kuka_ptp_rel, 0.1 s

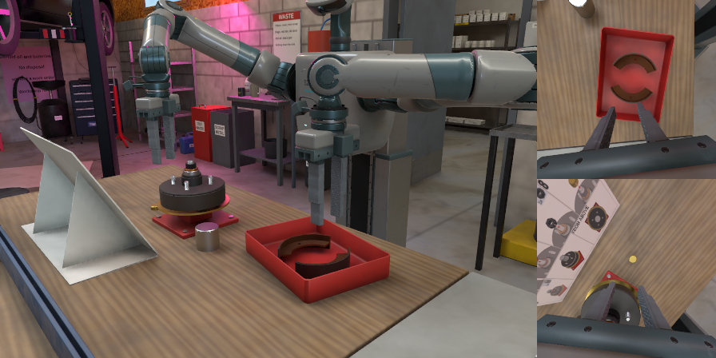R joints 125 28 -126 106 -64 67 124, 576 -152 165, 0 0 -100, -88 -48 0, 50. L joints 108 70 -102 119 -82 91 -35, 490 400 137, 0 0 -100, -99 -10 0, 47. Torso joints 643. Camera 1043 963 437, -57 -77 -28, -80 60 -2

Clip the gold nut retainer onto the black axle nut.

R: PTP_REL {A1 -2.62, A2 1.48, A3 0.52, A4 0.00, A5 -2.83, A6 -0.10, A7 -0.47}
L: PTP_REL {A1 0.07, A2 0.05, A3 0.03, A4 -0.03, A5 0.07, A6 0.07, A7 -0.07}
SET_torso({t1 -0.8})
